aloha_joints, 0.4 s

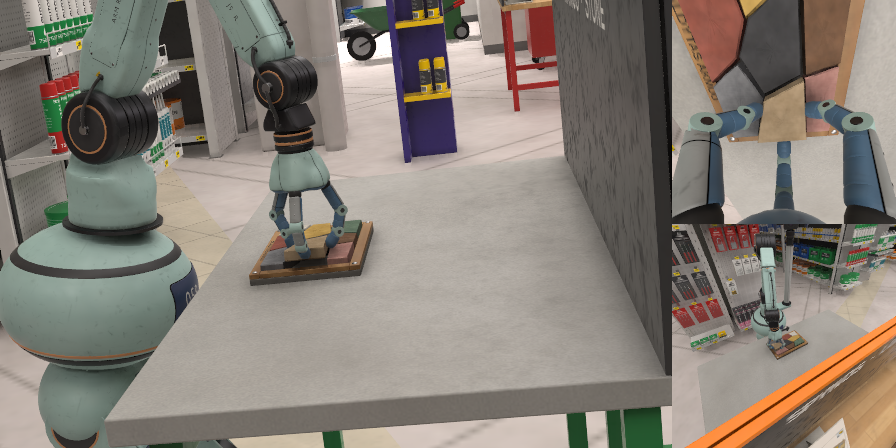R joints 22 11 135 8 26 6, 291 -123 45, 0 0 -100, 82 -57 0, 50, tips 0 -34 146, 30 16 146, -27 16 146. Torso joints 255. Base. Camera 574 -1773 485, -14 96 -24, 99 11 -13
[0.382, 0.186, 2.356, 0.140, 0.457, 0.104, 0.35, 0.000, -0.034, 0.146, 0.030, 0.016, 0.146, -0.027, 0.016, 0.146, 0.255, 0.000, 0.000, 0.000]

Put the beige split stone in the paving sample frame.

[0.380, 0.200, 2.358, 0.141, 0.439, 0.103, 0.25, 0.000, -0.026, 0.144, 0.021, 0.007, 0.143, -0.021, 0.011, 0.144, 0.255, 0.000, 0.000, 0.000]
